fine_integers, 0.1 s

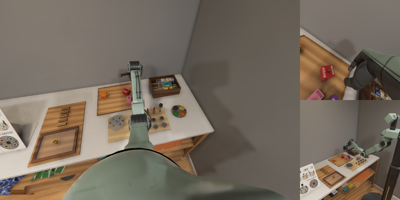R 815 -123 132, 0 1 -100, 99 -12 0, 14, tips 19 33 148, 20 80 150, 8 52 89, -13 48 79. Base. Head -19 52. Camera 102 -25 786, 59 -20 -78, -33 -95 0
81470,-12273,13220,-23458,-20746,-160,1371,1909,3309,14839,2036,7954,15045,770,5226,8948,-1337,4799,7946,0,0,0,-3327,8994

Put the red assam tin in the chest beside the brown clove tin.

81966,-8471,11637,-23052,-21277,33,1371,1927,3335,14840,2041,7928,14996,766,5255,8929,-1335,4804,7901,0,0,2,-3325,8995
